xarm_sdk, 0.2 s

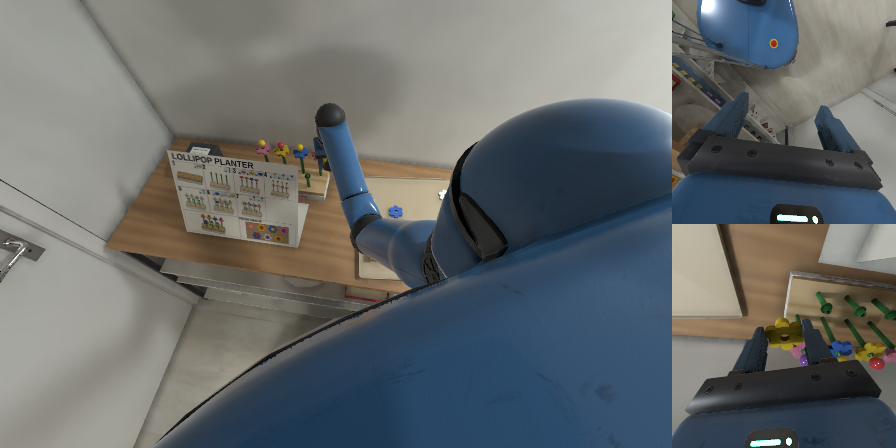R 607 -380 192, 20 -10 -97, 44 90 -1, 49. L 137 215 114, 0 0 -100, 0 100 0, 94. Base. Camera 84 -38 864, 41 -29 -87, -58 -82 0
right.set_servo_cartesian([606.8, -380.0, 192.3, -179.7, 13.0, 154.0])
right.set_gripper_position(447)
left.set_servo_cartesian([137.2, 215.0, 113.6, -180.0, -0.1, 179.9])
left.set_gripper_position(850)
base.move(0.0, 0.0, 0.0)

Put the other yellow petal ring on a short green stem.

right.set_servo_cartesian([637.6, -339.6, 195.0, -179.9, 12.5, 161.7])
right.set_gripper_position(358)
left.set_servo_cartesian([137.2, 214.8, 113.6, -179.9, -0.1, 179.9])
